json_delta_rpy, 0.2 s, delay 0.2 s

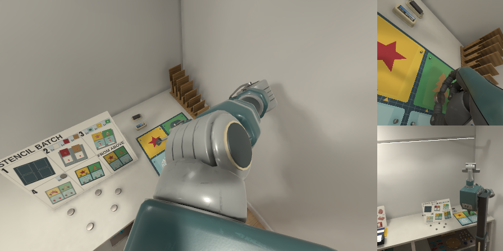R 220 -480 36, -16 -12 -98, 58 -81 1, 12, tips 17 27 107, 18 65 109, 7 44 65, -10 43 57, -22 41 52. Base. Head -77 57. Camera 66 -75 786, 13 -53 -84, -97 -23 0

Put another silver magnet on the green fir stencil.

{"arm": {"position": {"x": 0.1, "y": 0.1, "z": -0.3}, "grip": 0.11, "middle": {"middle_x": 0.0, "middle_y": 0.0, "middle_z": 1.1}, "ring": {"ring_x": 0.0, "ring_y": -0.3, "ring_z": 1.2}, "little": {"little_x": 0.3, "little_y": -0.2, "little_z": 1.4}}}
